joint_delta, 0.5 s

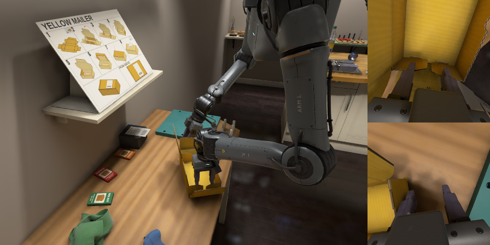R joints -3 36 -56 102 2 -52 45, 319 -130 901, 40 13 -91, 31 -95 0, 50. L joints -17 23 -34 104 -30 -74 -3, 213 131 892, 1 0 -100, -95 -31 -1, 50. Torso joints 766. Base. Camera 195 824 1569, 12 -85 -51, -99 -14 0

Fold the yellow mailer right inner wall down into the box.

R497481406523663561444500 L504504493484507514499502 B500500500
